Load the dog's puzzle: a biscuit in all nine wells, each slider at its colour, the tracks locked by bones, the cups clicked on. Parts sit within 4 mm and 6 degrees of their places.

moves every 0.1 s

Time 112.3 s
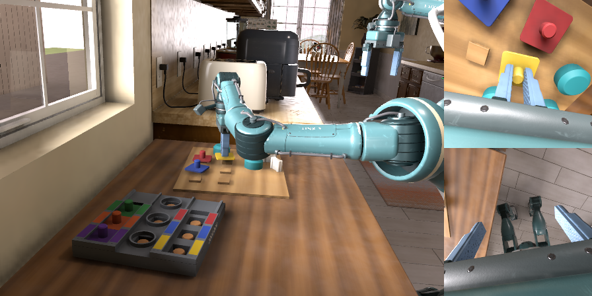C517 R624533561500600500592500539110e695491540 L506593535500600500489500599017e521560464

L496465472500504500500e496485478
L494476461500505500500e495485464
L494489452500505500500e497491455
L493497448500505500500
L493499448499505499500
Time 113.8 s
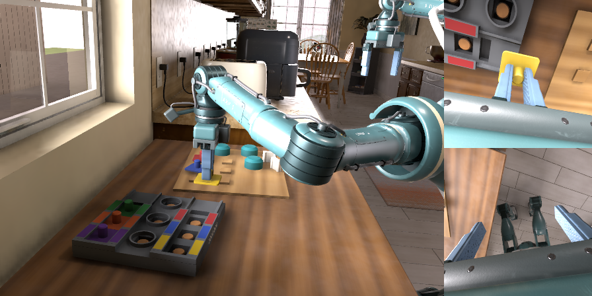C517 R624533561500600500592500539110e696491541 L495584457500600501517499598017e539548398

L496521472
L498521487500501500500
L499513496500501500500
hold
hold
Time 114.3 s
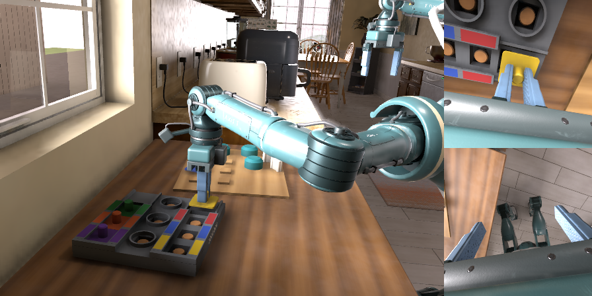C517 R624533561500600500592500539110e696491541 L494592449500600500521500598017e544548393

hold
hold
L500505501
L500509501
L499509501
L499506500500500500510
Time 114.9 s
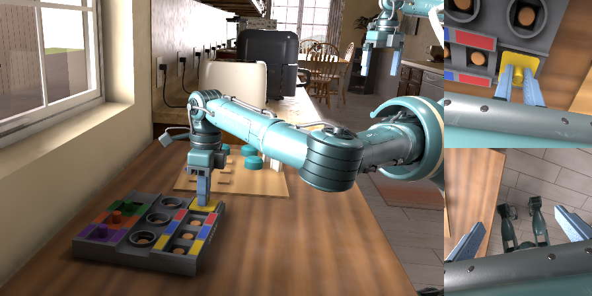C517 R624533561500600500592500539110e696491541 L494595449500600500521500598017e544548393

L500503500500501500506
hold
L500500500500500500500
hold
hold
L499500494
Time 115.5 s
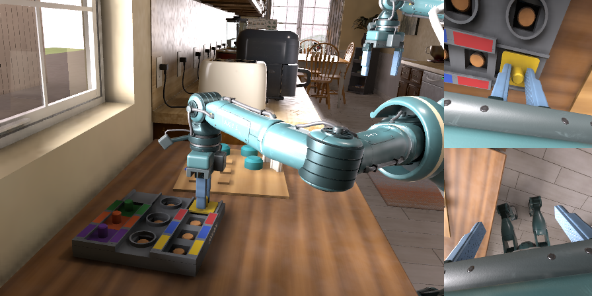C517 R624533561500600500592500539110e696491541 L494596449501600500521500598023e544548393

L497500486
L495500477
L494500470
L493500466
L492500464
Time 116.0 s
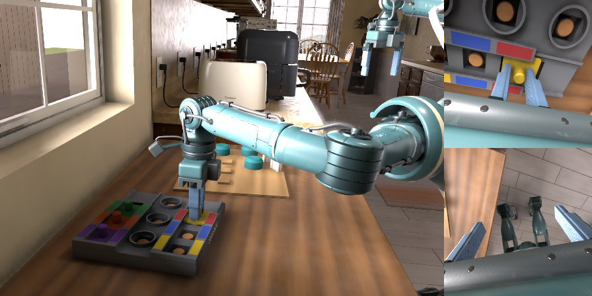C517 R624533561500600500592500539110e696491541 L490596434501600500521500598023e550547389

L492500463e512502491
L492500462
L492500463
L492500463
L493500466
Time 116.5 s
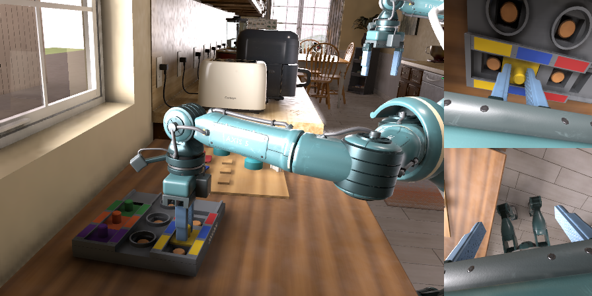C517 R624533561500600500592500539110e696491540 L486596413501600500521499598023e555547385

L494500471
L495500479
L497500486
L499500493
hold
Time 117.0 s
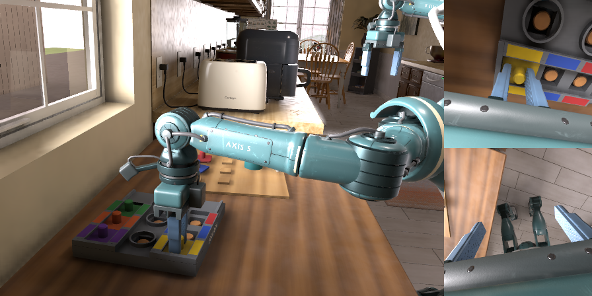C517 R624533561500600500592500539110e696491540 L484596405501600500521500598023e556546384

hold
hold
L500486504
L500472510500500500509
L500469524500501500500
L500475539500502500500
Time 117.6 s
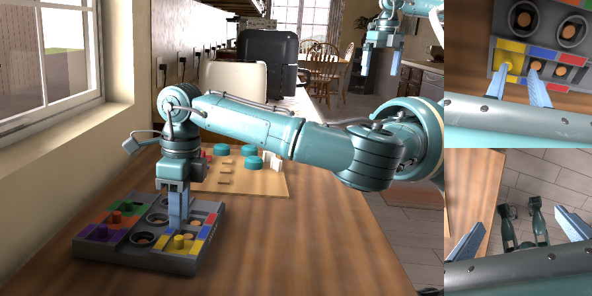C517 R624533561500600500592500539110e696491540 L484585413500600500522500597032e555544386

L500486550500503500500e483489514
L501495554500503500500e482493515
L501500556500503500500e480499517
L500501555500503500500
L500500556501503500500
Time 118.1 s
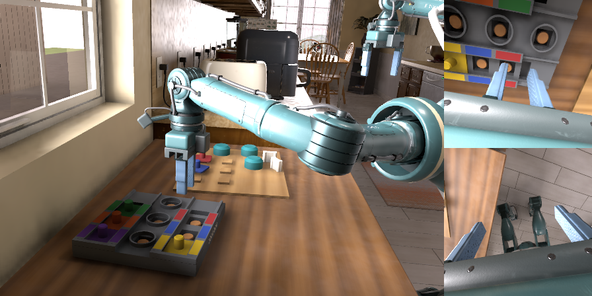C517 R624533561500600500592500539110e695491540 L485583442500600500528500596032e544541395

L501500555501503500500
L501500555500503500500
L501500555500503500500
L500501555500503500500
L500501555501503500500
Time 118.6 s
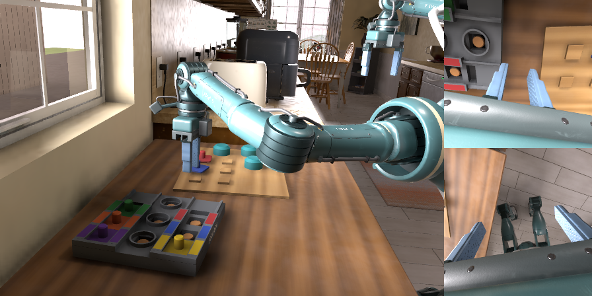C517 R624533561500600500592500539110e695491540 L485583473500600500533500594032e529547412

L501500556501502500500
L501500555500502500500
L500500555500503500500e485514551
L500501555500503500500e490508551
L501506554500503500500
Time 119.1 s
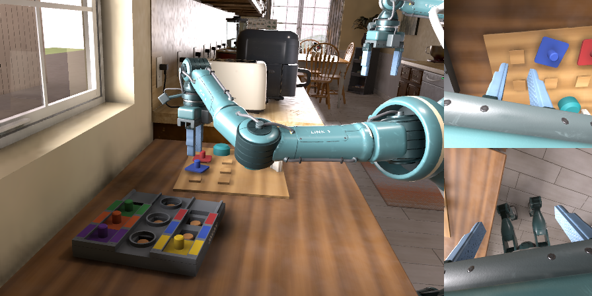C517 R624533561500600500592500539110e696491541 L486583503501600500538500593032e520556440

L501514550500503500500
L500518537501503501500
L500518522501502501500
L500512510
hold
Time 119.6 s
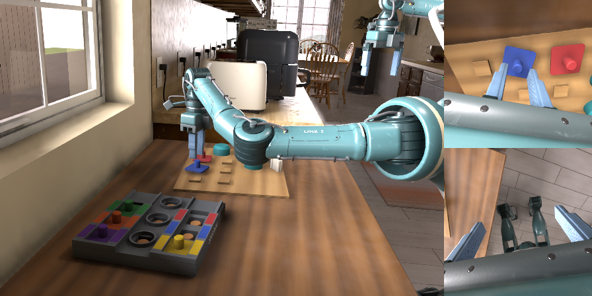C517 R624533561500600500592500539110e696491541 L486591518501600500541500591032e520560455

hold
hold
L500509500
L501518500
L501519499
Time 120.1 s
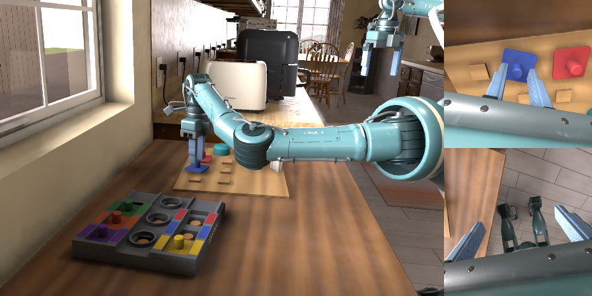C517 R624533561500600500592500539110e696491541 L486595518500600500541500591032e520561454

L501514500
L500507500
L500502500
hold
L500500500500500500482
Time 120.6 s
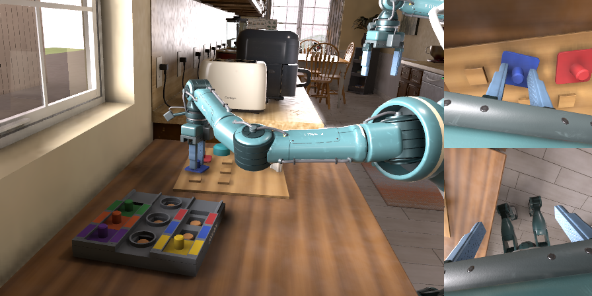C517 R624533561500600500592500539110e696491541 L486599518500600500541500591031e520562453

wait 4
L500500500500500500496
hold
hold
L501486497
L501472493500499500500
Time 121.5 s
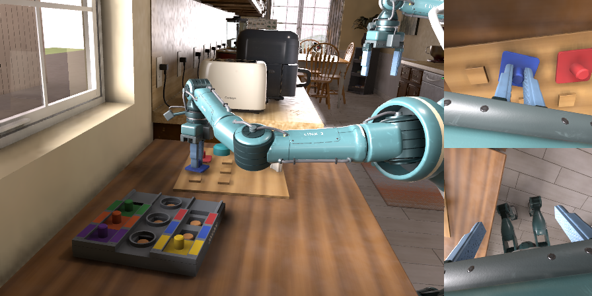C517 R624533561500600500592500539110e696491541 L486597517500600500541500591017e520562453

L502463483500497500500
L504464471500496500500
L505475458500496500500
L506489449499496499500
L506498446499496499500
